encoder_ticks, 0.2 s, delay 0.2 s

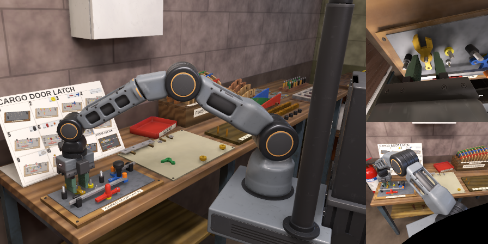R joints -27 53 67 0 59 42, 576 266 39, 0 0 -100, -25 -97 0, 30. Torso joints 510. Base. Camera -83 941 562, 40 -86 -33, -90 -43 3
1738,2654,2813,2046,2725,2524,30,510,0,0,2048

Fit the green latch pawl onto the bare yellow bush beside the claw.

1745,2595,2830,2046,2766,2498,30,510,0,0,2048
